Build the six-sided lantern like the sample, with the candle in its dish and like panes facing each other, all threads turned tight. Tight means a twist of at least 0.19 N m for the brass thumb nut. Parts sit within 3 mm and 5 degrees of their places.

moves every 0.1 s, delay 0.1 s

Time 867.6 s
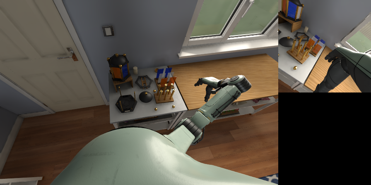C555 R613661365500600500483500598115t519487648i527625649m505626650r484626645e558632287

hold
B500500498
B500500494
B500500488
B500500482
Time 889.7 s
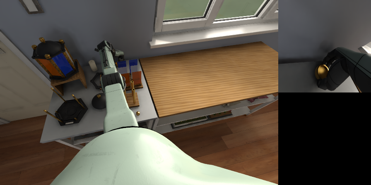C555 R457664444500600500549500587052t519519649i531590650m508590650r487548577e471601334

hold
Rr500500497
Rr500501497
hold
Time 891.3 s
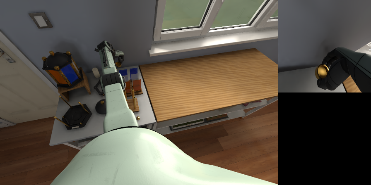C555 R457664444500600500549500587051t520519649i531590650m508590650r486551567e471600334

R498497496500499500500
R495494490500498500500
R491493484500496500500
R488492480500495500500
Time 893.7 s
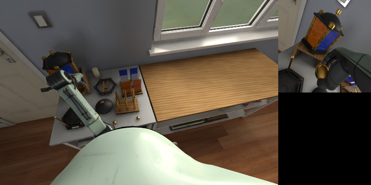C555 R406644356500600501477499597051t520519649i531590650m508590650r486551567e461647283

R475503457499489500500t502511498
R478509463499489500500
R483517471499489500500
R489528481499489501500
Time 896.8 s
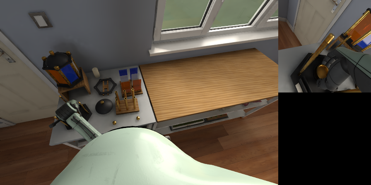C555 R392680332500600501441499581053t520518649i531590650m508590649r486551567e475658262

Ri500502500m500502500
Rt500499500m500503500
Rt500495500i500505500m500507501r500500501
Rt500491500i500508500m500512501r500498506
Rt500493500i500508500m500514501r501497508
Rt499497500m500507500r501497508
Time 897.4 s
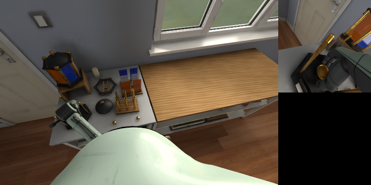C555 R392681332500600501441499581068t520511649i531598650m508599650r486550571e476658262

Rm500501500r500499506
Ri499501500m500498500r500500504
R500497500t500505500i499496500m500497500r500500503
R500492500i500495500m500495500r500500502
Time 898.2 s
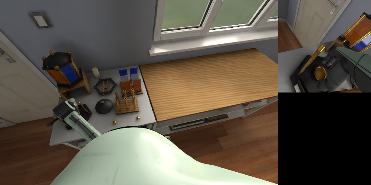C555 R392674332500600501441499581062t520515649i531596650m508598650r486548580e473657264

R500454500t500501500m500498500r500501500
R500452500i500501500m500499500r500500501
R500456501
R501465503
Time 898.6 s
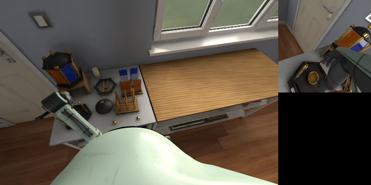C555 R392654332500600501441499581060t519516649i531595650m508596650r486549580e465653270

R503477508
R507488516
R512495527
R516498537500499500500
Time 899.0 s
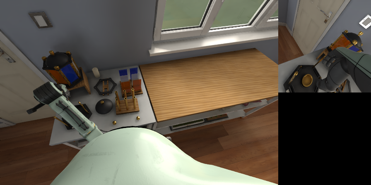C555 R394643337500600501441499581060t519517649i531596650m508596650r487548580e460649278

R519500543500498500500
R521500546
R521500547500499500500
R521500547
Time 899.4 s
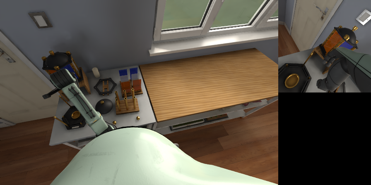C555 R401643354500600500439500579060t519517649i531596650m508596650r487548580e463646286

R521500547501498500500
R521499547
R518500544501499500500
R513501541
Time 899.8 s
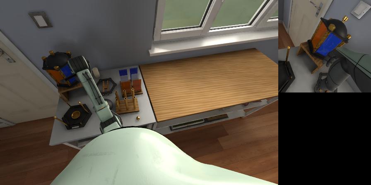C555 R411643375501600500437500578060t519517649i531596650m508596650r487548580e467641298

R505503541500499501500
R497505544
R492506547501499500500
R491506547501498500500
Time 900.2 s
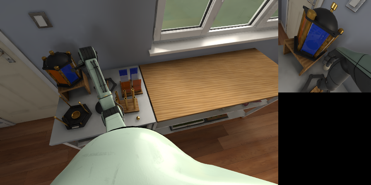C555 R414644394500600499436501577060t519517649i531596650m508596650r487548580e468633309

R491506543
R492505538
R493505534502499500500
R493504531
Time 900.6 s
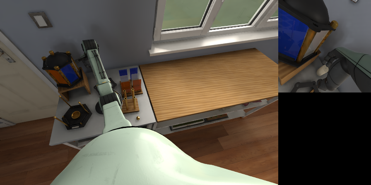C555 R410647415501600499434502576060t519517649i531596650m508596650r487548580e465616322

R494504528
R494503526501499501500
R495503522
R495502516
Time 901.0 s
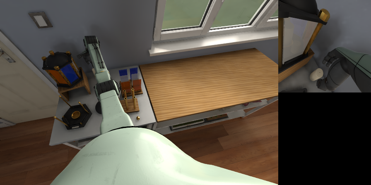C555 R409649426501600499433501575060t519517649i531596650m508596650r487548580e464605329

R496501509
R497500504
hold
hold
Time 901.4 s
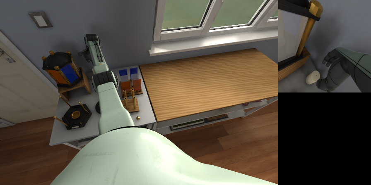C555 R407650431500600499433501574060t519517649i531596650m508596650r487548580e463597332

hold
R500502500
R500508500e500509499
R500516500e500518499
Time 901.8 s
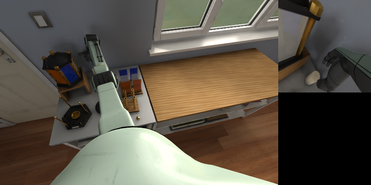C555 R407650431500600500433500574060t519517649i531596650m508596650r487548580e463598332

R500522500e500523499
R500520500e500521500
R500514500e500516500
hold
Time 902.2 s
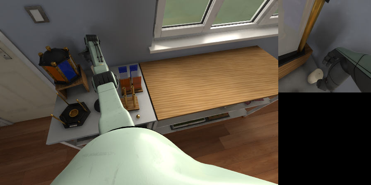C555 R407650431500600500433500574060t519517649i531596650m508596650r487548580e463597332

R500500500
hold
hold
hold
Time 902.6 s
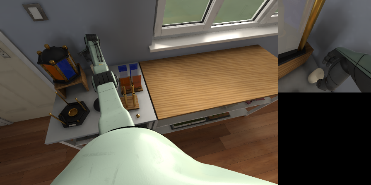C555 R407649431500600500433500574060t519517649i531596650m508596650r487548580e463597332

R500504499
R499508499500499500500
R499512500
R500515500
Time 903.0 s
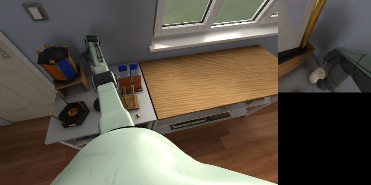C555 R407652431500600500433500574060t519517649i531596650m508596650r487548580e463597332

R500516500
R500515500
R500511500
R500507500
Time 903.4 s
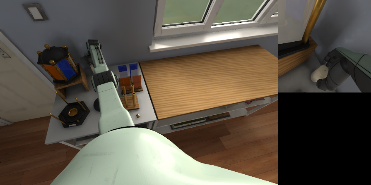C555 R407658431500600500432501574060t519517649i531596650m508596650r487548580e463597332

hold
hold
Rt500501500i500498500m500498500
Rt500505500i500495500m500495500
Ri500495500m500495500
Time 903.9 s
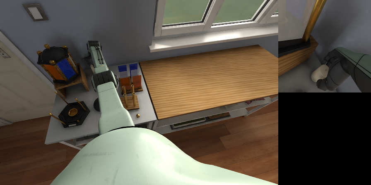C555 R407660431500600500433500574059t519517649i531595650m508595650r487548580e463597332

Rt500504500i500495500m500495500
Rt500504500i500495500m500495500
Rt500504500i500495500m500495500
Rt500504500i500495500m500495500
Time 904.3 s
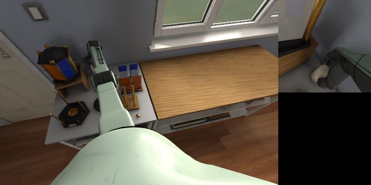C555 R407660431500600500433500574047t520523649i531588650m508588650r487548580e463597332

Rt500504500i500495500m500495500
Rt500504500i500495500m500495500
Rt500501500i500499500m500499500
Rt500505499i500498499m500498499r500500498
Rt500509498i499497499m500497498r500500496
hold
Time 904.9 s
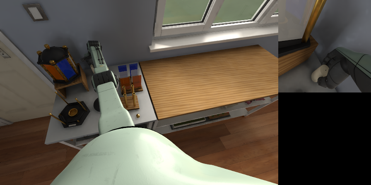C555 R407660431500600500433500574041t520525649i531584650m508584650r487548580e463597332

Rt501509499i499495500m500495499r500500496
Rt501508499i500495499r500500497
Rr500500497
Rr500500497
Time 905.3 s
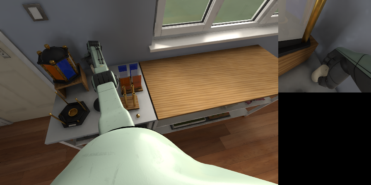C555 R407660431500600500433500574039t520526649i531584650m508584650r487549575e463597332

hold
R500498500r500501497
R500494500e500496499
R500490500r500501497e500491499
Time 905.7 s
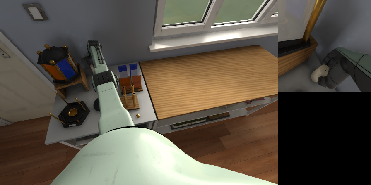C555 R407659431500600500433500574039t520525649i531583650m508584650r487549571e463597332

R500486500e500486499
R500482499r500501498e500485499
R500478500e500484499
R500479500e500484499
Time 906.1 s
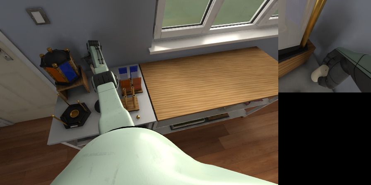C555 R407659431500600500433500574039t520525649i531583650m508584650r487550568e463598332

R500481500r500501499e500484499
R500483500e500484499
R500484500e500484499
R500484500e500484499
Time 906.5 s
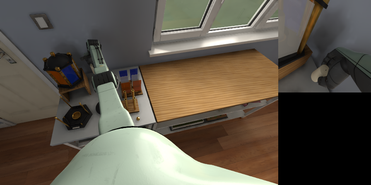C555 R407658431500600500433500574039t520525649i531583650m508584650r486551567e463598332

R500485500e500484499
R500484500e500484499
R500483500e500484499
R501484500e500484499
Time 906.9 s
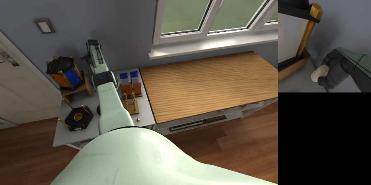C555 R407658431500600500433500574039t520525649i531583650m508584650r486551567e463598332

R501484499e500484499
R500482500e500482499
R500481500e500482500
R500483500e500483500
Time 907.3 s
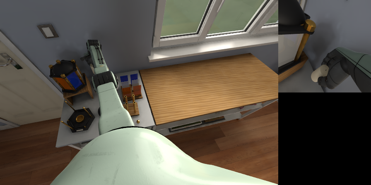C555 R407658431500600500433500574039t520525649i531583650m508584650r486551567e463598332

R500484500e500484499
R500483500e500484499
R500482500e500484499
R500483499e500484499
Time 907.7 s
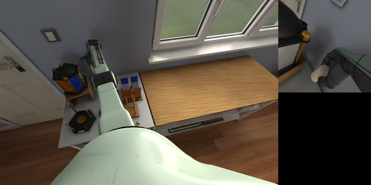C555 R407658431500600500433500574039t520525649i531583650m508584650r486551567e463598332

R500483499e500482499
R500481500e500480500
R500481500e500481500
R500481500e500482500
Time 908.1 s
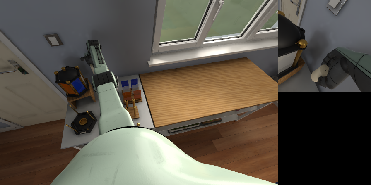C555 R407658431500600500433500574039t520525649i531583650m508584650r486551567e463598332

R500482500e500483500
R500484500e500484500
R500483500e500484499
R500483500e500484499
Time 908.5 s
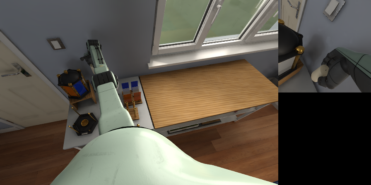C555 R407658431500600500433500574039t520525649i531583650m508584650r486551567e463598332

R500483500e500484499
R501485500e500484499
R501484500e500484500
R500483500e500484499
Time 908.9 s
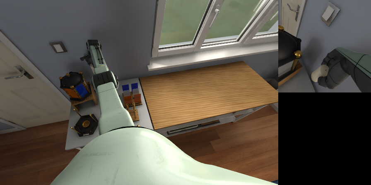C555 R407658431500600500433500574039t520525649i531583650m508584650r486551567e463598332

R500483500e500484499
R500483499e500484499
R500483499e500482499
R500481500e500480500
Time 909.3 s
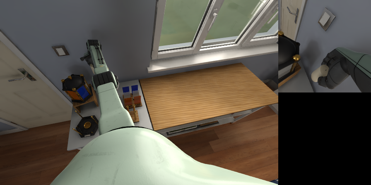C555 R407658431500600500433500574039t520525649i531583650m508584650r486551567e463598332

R500481500e500481500
R500481500e500482500
R500482500e500483500
R500483500e500484500
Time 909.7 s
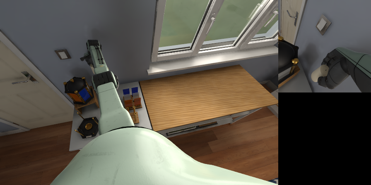C555 R407658431500600500433500574039t520525649i531583650m508584650r486551567e463597332

R500486500e500484500
R500490500e500483500
R500494500e500489500
Re500496499
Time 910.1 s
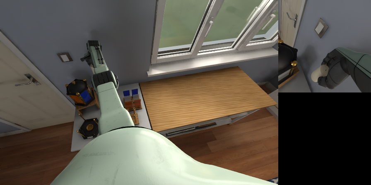C555 R407660431500600500433500574039t520525649i531583650m508584650r486551567e463597332

hold
hold
hold
R501501495
R502504490
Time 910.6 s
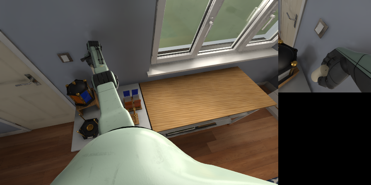C555 R407660431500600500433500574039t520525649i531583650m508584650r486551567e463597332

R502509483500501500500
R502511478
R503514472500501500500
R504515468500502500500
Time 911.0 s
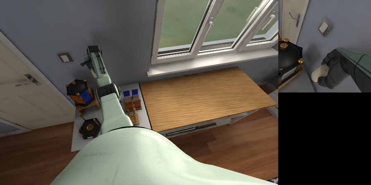C555 R408664422500600500433500575039t520525649i531583650m508584650r486551567e465611325

R505517466
R505519462500501500500
R505522458499502500500
R505524455499502500500
